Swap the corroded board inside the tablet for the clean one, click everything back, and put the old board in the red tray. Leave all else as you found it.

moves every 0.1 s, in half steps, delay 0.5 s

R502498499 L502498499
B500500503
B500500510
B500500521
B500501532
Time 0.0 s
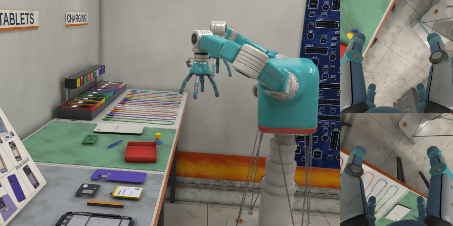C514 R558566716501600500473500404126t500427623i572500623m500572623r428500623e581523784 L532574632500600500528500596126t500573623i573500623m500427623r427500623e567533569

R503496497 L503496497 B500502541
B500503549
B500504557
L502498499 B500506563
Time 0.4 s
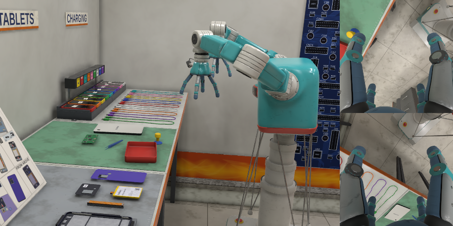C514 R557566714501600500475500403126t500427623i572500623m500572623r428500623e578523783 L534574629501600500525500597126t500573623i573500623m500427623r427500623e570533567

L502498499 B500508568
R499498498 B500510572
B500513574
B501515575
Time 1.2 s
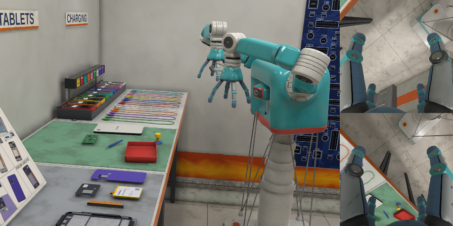C514 R555566686501600500512500401126t500427623i572500623m500572623r428500623e550524757 L563574598500600500489500599126t500573623i573500623m500427623r427500623e620533553

L501498497 B504527567
B505529554
B505532539
L496498501 B504534532
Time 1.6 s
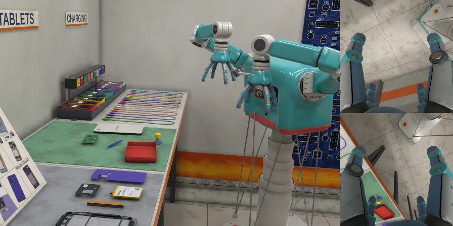C514 R558566669501600501534500406126t500427623i572500623m500572623r428500623e537523737 L586574585500600500467500594126t500573623i573500623m500427623r427500623e651533554

B503535524
B503536520
B503537514
B503538503
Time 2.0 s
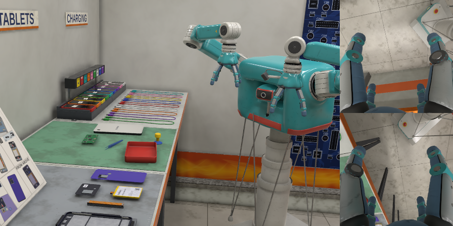C514 R563566654501600501552500415126t500427623i572500623m500572623r428500623e529523716 L608574578500600500449500586126t500573623i573500623m500427623r427500623e678533560

R499498503 B506539504
B512539514
B521540516
B529540523
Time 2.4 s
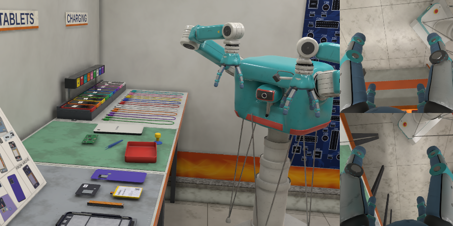C514 R565566649501600501558500419126t500427623i572500623m500572623r428500623e526523709 L615574575500600500443500582126t500573623i573500623m500427623r427500623e686533563

B536540533
R502498499 B542541540
R501498497 B546543547
B550544552
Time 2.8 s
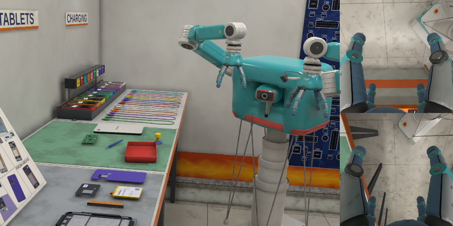C514 R565566640501600501564500423126t500427623i572500623m500572623r428500623e521523697 L620574571500600500436500577126t500573623i573500623m500427623r427500623e692533565

L502498499 B552545554
L502498499 B552547554
B550548553
B548550548
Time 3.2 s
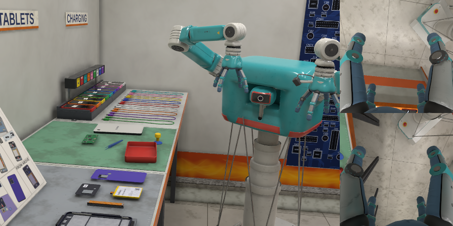C514 R561566617501600501577500436126t500427623i572500623m500572623r428500623e509524665 L628574559500600500424500565126t500573623i573500623m500427623r427500623e700533565

B544552541
B538553533
B531554523
B524556512
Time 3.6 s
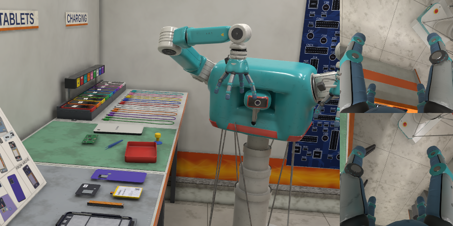C514 R562566587500600501589500455126t500427623i572500623m500572623r428500623e500523622 L641574546500600500411500546126t500573623i573500623m500427623r427500623e709533568

L499496503 B516557501
B507558490
B500559479
B498559472
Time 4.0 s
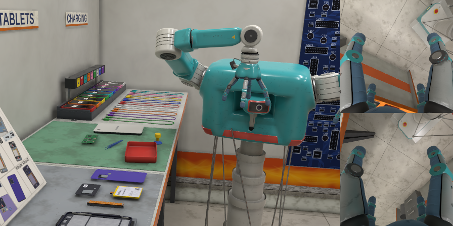C514 R567566564500600501596500471126t500427623i572500623m500572623r428500623e500524588 L651574536500600501405500530126t500573623i573500623m500427623r427500623e715533571

R496498501 B497558478
L501500497 B497557479
B499557467
B499555464
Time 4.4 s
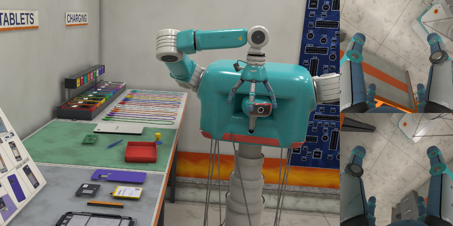C514 R567566558500600501596500473126t500427623i572500623m500572623r428500623e499523580 L652574532500600500404500528126t500573623i573500623m500427623r427500623e714533567

B501555453
B501554444
B502552432
R497496503 L496496501 B503550428
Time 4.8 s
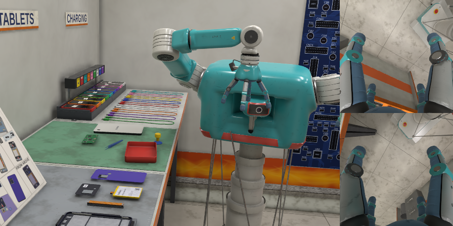C514 R563566559500600501595500468126t500427623i572500623m500572623r428500623e496523585 L646574528500600500406500533126t500573623i573500623m500427623r427500623e711533560

B504548429
B505546415
L496498501 B505544407
R496498501 B506541406
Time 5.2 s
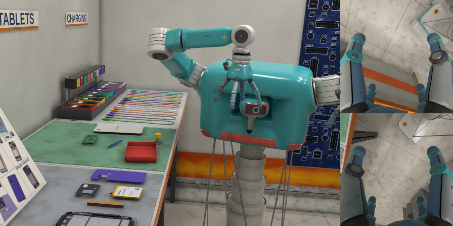C514 R554566561500600501590500457126t500427623i572500623m500572623r428500623e491523594 L633574521500600500410500544126t500573623i573500623m500427623r427500623e701533544

B507538409
B508535402
L498498501500502500500 B509532394
R497498503500502500500 L496498501 B510529393
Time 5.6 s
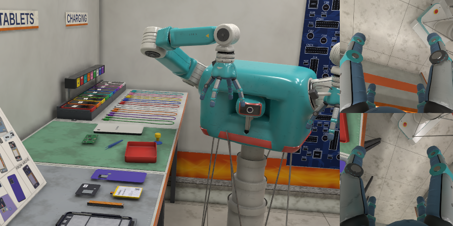C514 R541566566501600501581500442126t500427623i572500623m500572623r428500623e485523610 L611574512500600500419500559126t500573623i573500623m500427623r427500623e682533523

B510526394
B511523394
B512520396
B513517396
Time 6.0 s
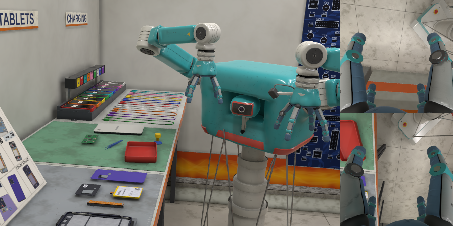C514 R526566575501600501567500426126t500427623i572500623m500572623r428500623e481524630 L583574507500600500434500575126t500573623i573500623m500427623r427500623e655533503

B514514395
B515511398
B515508401
R500498500 B515505405
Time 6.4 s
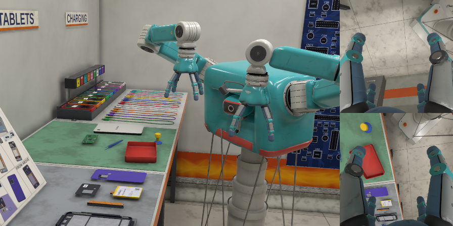C514 R512566589501600501545500411126t500427623i572500623m500572623r428500623e482523654 L551574509500600500455500590126t500573623i573500623m500427623r427500623e619533487

L501498502 B516502411
B516499417
L500498500 B516497421
B515494428
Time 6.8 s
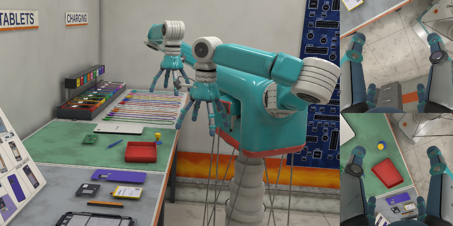C514 R501566606501600500520500402126t500427623i572500623m500572623r428500623e489523677 L517574519500600500480500598126t500573623i573500623m500427623r427500623e577533480

B514492437
B512489446
L502498499 B511487456
R500498500500498500500 L502498499500498500500 B509485465
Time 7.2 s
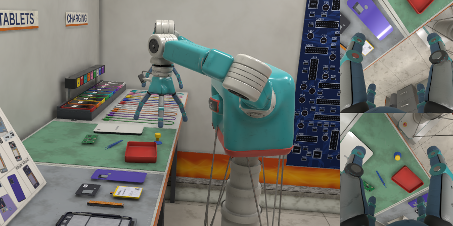C514 R494566625501600500496500400126t500427623i572500623m500572623r428500623e500523696 L488574537500600500505500600126t500573623i573500623m500427623r427500623e537533484

L502498499 B508483471
B507482472
B507480476
R501498497 B506479479
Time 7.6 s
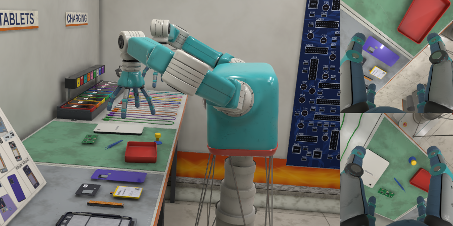C514 R491566641501600500475500403126t500427623i572500623m500572623r428500623e511523710 L467574556500600500526500597126t500573623i573500623m500427623r427500623e504533494

B505478485
B505477486
B505477487
hold
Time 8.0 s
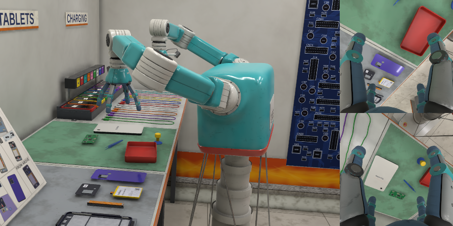C514 R490566650501600500466500406126t500427623i572500623m500572623r428500623e518524716 L458574568501600500535500594126t500573623i573500623m500427623r427500623e487533502

L501498497
hold
hold
hold
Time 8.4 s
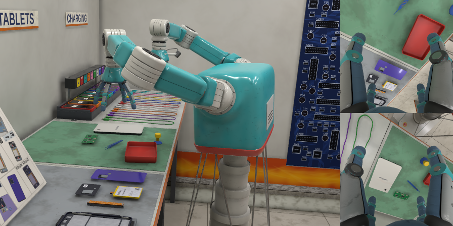C514 R490566653501600500463500407126t500427623i572500623m500572623r428500623e520523717 L455574572500600500538500592126t500573623i573500623m500427623r427500623e483533505

hold
hold
hold
B500500500
